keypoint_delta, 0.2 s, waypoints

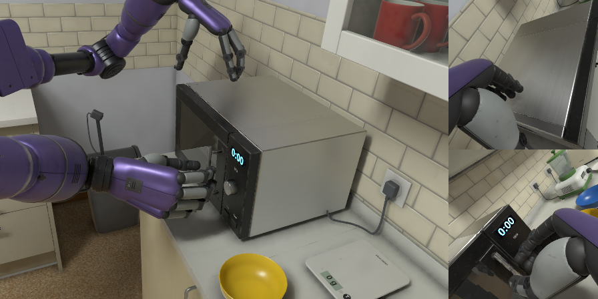R -19 569 891, 64 26 72, 74 0 -67, 28, tips 26 55 217, 37 109 219, 7 109 219, -22 110 213, -48 113 191. L -27 411 1279, 0 100 0, -95 0 30, 168, tips 26 19 216, 37 -182 218, 7 -183 219, -22 -184 213, -49 -181 180. Camera 693, 4 49 87, 100 -8 0

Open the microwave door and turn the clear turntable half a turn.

R515498513504500498498500504t500504500i500496500m500495500r500496500l500495500 L500500500500500500500500499
